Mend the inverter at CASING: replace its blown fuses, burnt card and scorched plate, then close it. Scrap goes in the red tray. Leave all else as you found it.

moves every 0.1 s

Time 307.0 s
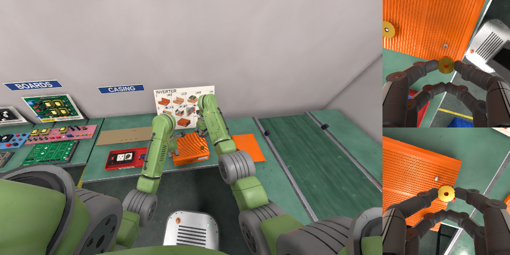C552 R516669365500600500584500555019t518483646i518518646m482506642r482494643e535611290 L471669334500600500550500414019t518517646i518482646m482493642r482505642e453634264 E507552

R496500494499484500500 L505500499500486500500
R498500497500493501500 L503500499500493500500
R500499498500498501500
R501499499
hold
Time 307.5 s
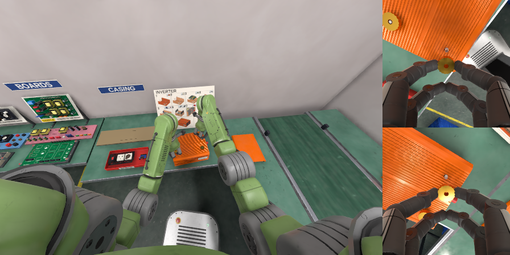C552 R515669364500600499575501567019t518483646i518518646m482506642r482494643e534611289 L472669334500600500562500421019t518517646i518482646m482493642r482505642e454634264 E507552

R500500500501499500500
R497503504501493500500 L504503502
R495507507500487500500 L508508505
R495509507500489500500 L507509505
R497508504500493500500 L504508502
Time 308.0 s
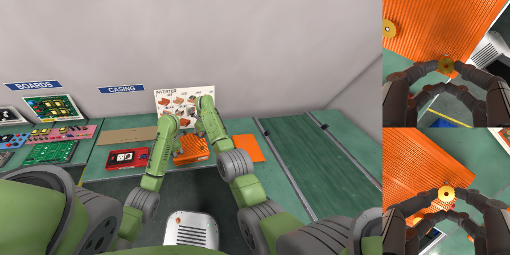C552 R513672367500600500565500576019t518483646i518518646m482506642r482494643e533611292 L474672336500600500562500421019t518517646i518482646m482493642r482505642e455637266 E507552

R499507501 L502507500
R500506498501499500500 L501506498
R501506498 L501506498
R501505499 L501505499
R501503499 L500503499
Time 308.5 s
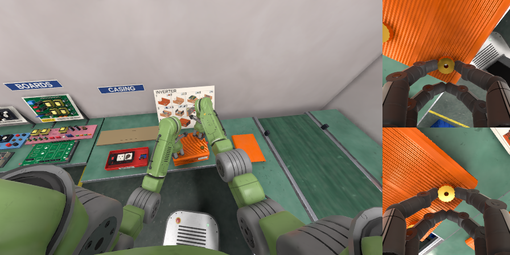C552 R513676367500600500562500578019t518483646i518518646m482506642r482494643e533612292 L475676336500600500562500421019t518517646i518482646m482493642r482505642e455640266 E507552

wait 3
R500500499t500507497i500490497m500496498r500504498 L500500499t500493498i500510497m500504499r500496499
Rt500499500i500499500m500499500r500501500 Lt500501500i500501500m500501500r500499500
Ri500501500m500501500r500499500 Li500499500m500499500r500501500
Rt500499500i500501500m500502500r500498500 Lt500501500i500499500m500499500r500502500
Rt500498500i500502500m500502500r500498500 Lt500502500i500498500m500498500r500502500
Rt500497500i500502500m500503500r500497500 Lt500503500i500498500m500497500r500503500
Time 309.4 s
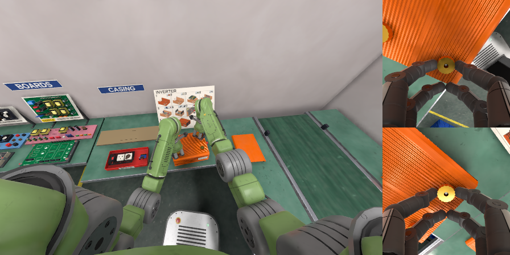C552 R513677367500600500563500578023t518481646i518520646m482508643r482492643e533612292 L475676336500600500562500421023t518519647i518480647m482491643r482507643e455640266 E507552

Rt500494500i500506500m500511502r500489502 Lt500506500i500494500m500490502r500512502
Rt500496500i500505500m500513503r500487503 Lt500504500i500496500m500488503r500514503
Ri500502500m500512503r500489503 Li500498500m500489503r500512503
Rr500493502 Lr500508502
Rm500504501r500496501 Lm500496501
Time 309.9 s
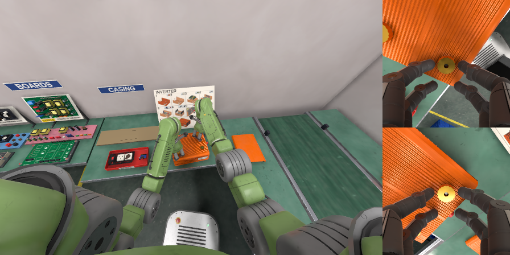C552 R513677367500600500563500578033t518476646i518524647m482522646r482478646e533612292 L475676336500600500562500421033t518524647i518475647m482478646r482522646e455640266 E507552

hold
R500499499m500502500
R499499500500499500500 L502499500m500499500r500501500
R497499502m500501500 L504499502
R494498505500498500500 L507499505
R493498505500498500500 L508499506
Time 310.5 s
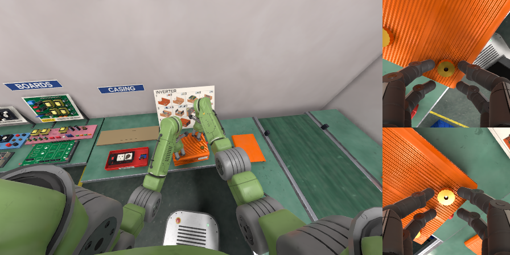C552 R512676369500600500561500579033t518476646i518524646m482524646r482476647e532611294 L476676337500600500562500421033t518524647i518475647m482476647r482524646e455640268 E507552

R494499504500498500500 L507499504
R496499502 L505498502
L502499500
hold
hold
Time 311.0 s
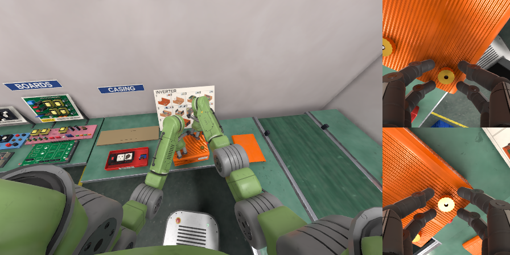C552 R510676370500600500560500580033t518476646i518524646m482524646r482476647e531610295 L478676339500600500562500421033t518524647i518475647m482476647r482524646e456640269 E507552

Rt500505500i500495500m500495500r500505500 Lt500495500i500506500m500505500r500495500
Rt500510500m500490500 Lr500490500
Rt500505500i500495500m500496500r500505500 Lt500495500i500506500m500505500r500495500
Rt500505500i500495500m500496500r500505500 Lt500495500i500506500m500505500r500495500
Ri500495500m500497500r500505500 Lt501500500i500502500m500501500r500499500
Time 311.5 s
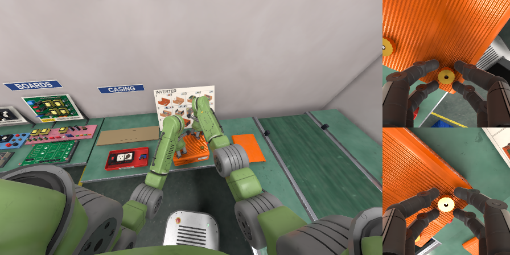C552 R510676370500600500560500580019t518483646i518518647m482518646r482482647e531610295 L478676339500600500562500421019t518518647i518482647m482481647r482517647e456640269 E507552

Rt500502499i500497499m500496499r500503499 Lt500495499i500508498m500508498r500492498
Rt500508497i500490496m500489496r500510496 Lt500498500i500502500m500503500r500498500
Rt500501500i500498500m500499500r500502500 Lt500496499i500507498m500506498r500494498
Rt500505498i500492497m500493497r500509497 Lt500491497i500514495m500513495r500487495
Rt500496502i500504502m500504502r500496502 Lt500500501i500498501m500499501r500502501
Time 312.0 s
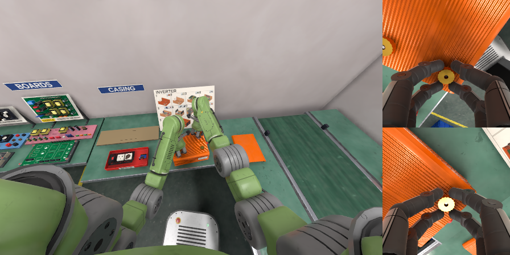C552 R510676370500600500560500580006t518489645i518511645m482511645r482489645e531610295 L478676339500600500562500421005t518512645i518491645m482490644r482509644e456640269 E507552

Li500494502
Lt500505502i500490503
Ri500502501 Li500495501
Li500499500
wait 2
Rt500505500i500495500m500496500r500505500 Lt500494500i500505500m500505500r500495500
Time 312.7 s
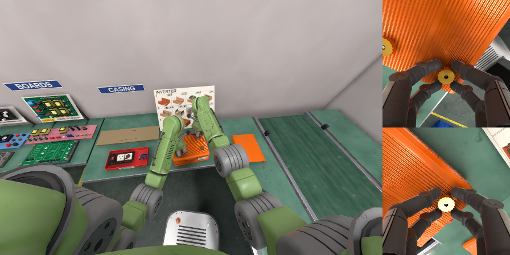C552 R510676370500600500560500580013t518485647i518515647m482514646r482486646e531610295 L478676339500600500562500421013t518515647i518485647m482486647r482514647e456640269 E507552

hold
Rt500505500i500495500m500496500r500505500 Lt500494500i500505500m500506500r500495500
Rt500505500i500495500m500496500r500505500 Lt500494500i500506500m500506500r500495500
Rt500505500i500495500m500496500r500505500 Li500505500m500506500r500495500
Rt500505500i500495500m500496500r500505500 Lt500498499m500502499r500497499
Ri500499499m500495500r500500499 L500499499t500494496i500509495m500509495r500492495
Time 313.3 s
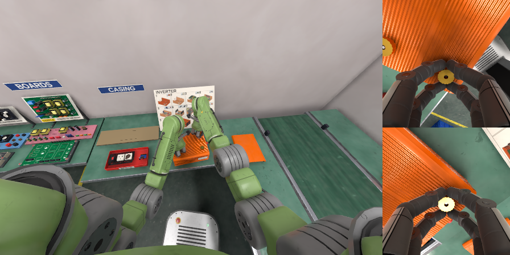C552 R510676370500600500560500580000t518493647i518508647m482508647r482493647e531610295 L478676339500600500562500421000t518507648i518492647m482493648r482507647e456640270 E507552

Rt500507497i500490496m500492497r500509496 Lt500487494i500517491m500518491r500483492
Rt500513493i500482491m500484492r500518491 Lt500486494i500517491m500518491r500483492
Rt500513493i500481491m500484491r500519491
R500499499500506500500m500485492r500517492 L500499499500506500500
R500499499500516500500 L500499499500516500500
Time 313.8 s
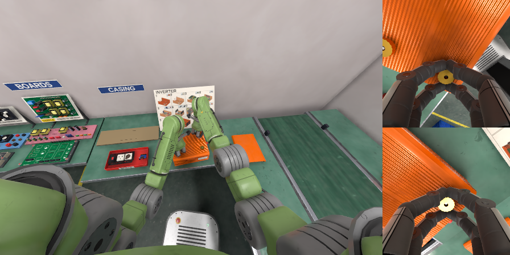C552 R510676370500600500563500578000t519496646i518507647m482505646r482495646e531610295 L478676339500600500559500419000t519505646i518494646m482494646r482505646e456639269 E507552

R500499499500530500500 L500499499500530500500
R500499499501544500500 L500499499500544500500
R500499499501551500500i500483492m500484492r500517492 L500499499500552500500t500488494i500517492m500518491r500484492
R500499499500553500500t500513493i500481490m500481490r500519490 L500499499500553500500t500488494i500517492m500518491r500483491
R501498499500554500500t500514492i500479488m500482490r500519489 L500499499500554500500t499487492i500519489m500520489r500481489
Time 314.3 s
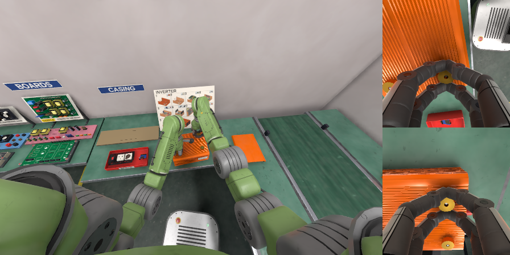C552 R510676370500600500599500510000t519497646i518504646m482504645r482497645e531614295 L478676339500600500483500401000t519503646i518495646m482497645r482504645e456636269 E507552

R501499499500555500500t500515492i500478487m500481489r500520488 L500499499500554499500t499486492i500521488m500521488r500479488
R500499499500555500500 L500499499500554499500
R500499499500554500500 L500499499500554500500
R501499499501554500500i500479488m500480489 L501499499501554500500
R501499499501554500500 L500499499501554500500
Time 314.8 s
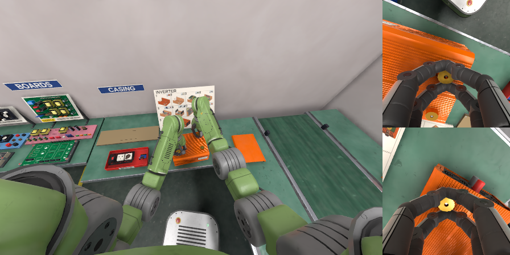C552 R510676370500600500560500420000t519496646i518504646m482504645r482498645e531617295 L478676339500600500407500463000t519502645i518495646m482497646r482504646e456632267 E507552

R500499499500554500500 L500499499500554500500
R501499499500554500500 L501500499500554501500
R501499499500554500500 L501500499500554500500
R500499499500554500500 L500499499500554500500
R500499499500554500500 L500499499500554500500
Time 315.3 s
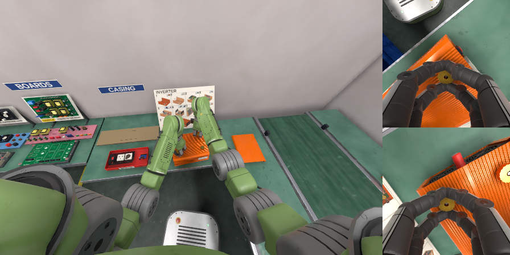C552 R510676370500600500464500407000t519496646i518504646m482505646r482498645e531620296 L479676339500600500420500560000t519502645i518495646m482497645r482504646e455628267 E507552

R501499499500554500500 L500499498500554500500
R501499499500554500500 L500499498500554500500
R500499499500555500500 L500500499500554500500
R500499499500555500500 L500499499500554500500
R500499499501554500500r500519489 L500499498501554500500e500497500
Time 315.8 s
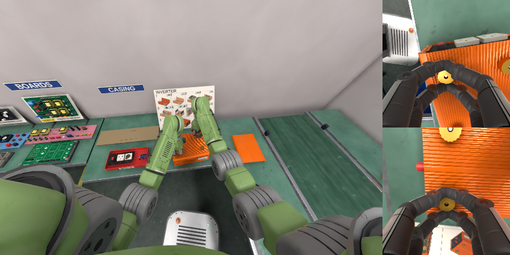C552 R510676370500600500402500483000t519496646i518503646m482506646r482498645e530622296 L478676339500600499509501600000t519501645i518495646m482497645r482505646e455623266 E507552

R500499499501554500500e500502500 L500500499501554500500
R500499499500554500500 L500499499500555500500e500500501
R500499499500554501500e500498501 L500499499500554500500
R500499499500554501500 L500499499500554500500e500504502
R501499499500554500500e500499500 L500500499500554500500
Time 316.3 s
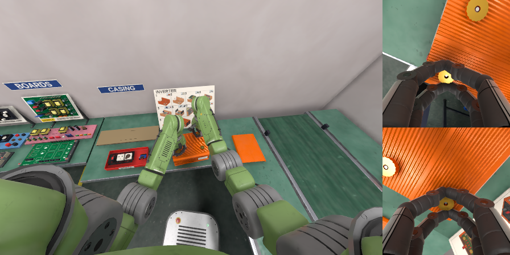C552 R510675370500600500433500574000t519495647i518505646m482507647r482498645e531623296 L479675339500600500589500545000t519501645i518494646m482497645r482506646e455621266 E507552

R501500498500554500500m500477487 L500500499500554500500e500505502
R501499499500550500500t499515492i500480489m500479488r500516491e500498500 L500499499500550500500t500489494i500520489m500518490r500480489
R501500498500541500500t499505496i500491495m500489494r500505497 L500499499500541500500t500498498i500510495m500507496r500490495
R500499498500529500500t499495499i500504499m500502498r500492501 L501499499500529500500t500508501i500498499m500494500r500502499
R500501497500517500500t499489501i500511501m500506500r500488502 L501499498500516500500t500511501i500493500m500489501r500507500
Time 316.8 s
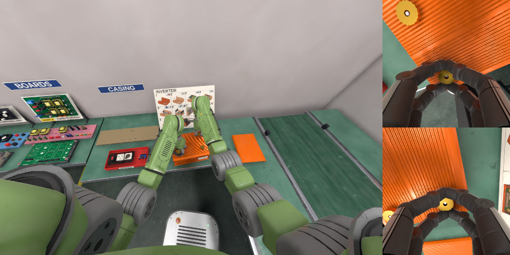C552 R510675370500600500509500600000t519496645i518504645m482509647r482497644e531624296 L478675339500600500594500465000t519505645i518492646m482495645r482508647e455620265 E507552

R500500498500502500500t500488502i500512502 L500499499500502500500
R500499498500486500500t500491501r500490502 L500499499501486500500t500506501m500492502
R500499499500470500500t500498500i500503500r500496500 L500499499501470500500m500497500
R500499499500455500500t500501500m500501500r500499500 L500499499500456500500t500501500m500499500
R501499499500447500500i500499500 L500499499500447500500
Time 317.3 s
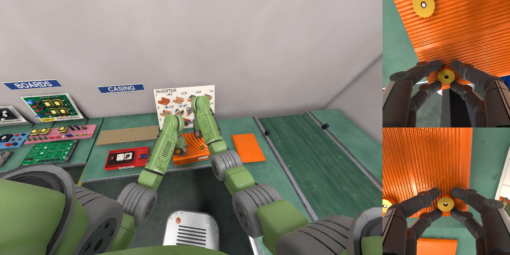C552 R510675370500600500472500596014t518484647i518515646m482514647r482485646e531623296 L478675339500600500600500501013t519515647i518486647m482486647r482514647e455622266 E507552

R501500498500445500500 L500500499500445500500
R500499499500446500500 L501500499500445500500
R500499499500445500500 L501500499500445500500
R500499498500445500500 L501499499500445500500
R501499498500445500500 L500499498500445500500
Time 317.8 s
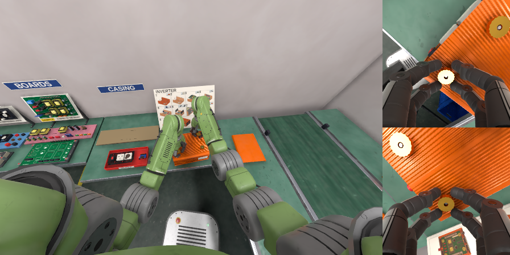C552 R510675370500600500403500525013t518485647i518514647m482514647r482485646e531622296 L478675339500600500550500587013t519515646i518486647m482486647r482514647e455627266 E507552

R501499499500445500500 L500499499500445500500
R501499499500445500500 L500500499500445500500
R500499499500445500500 L501499499500445501500
R500499499500445500500 L501499499500445500500
R500499499500445500500 L500499499500445500500
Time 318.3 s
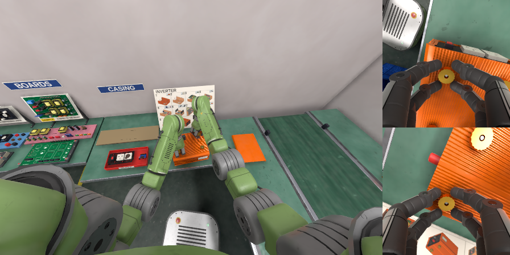C552 R510675370500600500429500430013t518485647i518514647m482514647r482485646e531619296 L479675339500600500450500587013t519515646i518486647m482486647r482514647e456633267 E507552

R500499498500445500500 L500500499500445500500
R501499498500445500500 L500500499500445500500
R501500499500445500500 L500499499500445500500e501502504
R501499499501445500500e500498501 L500499499500445500500e500498502
R500499499501444500500 L501499499500445500500
